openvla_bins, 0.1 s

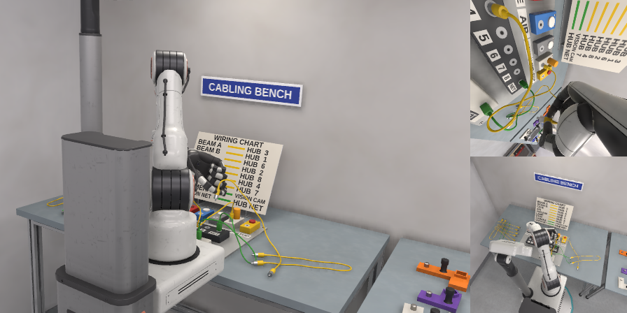R -54 127 1596, 52 51 -69, 66 28 70, 0, tips 25 51 154, 26 80 156, 9 64 89, -14 61 79, -32 60 72. Base. Camera 671, 6 -97 -22

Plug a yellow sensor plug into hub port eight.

123 131 134 142 127 122 0 128 128 128 128 128 128 128 128 128 128 128 128 128 128 128 128 128 128
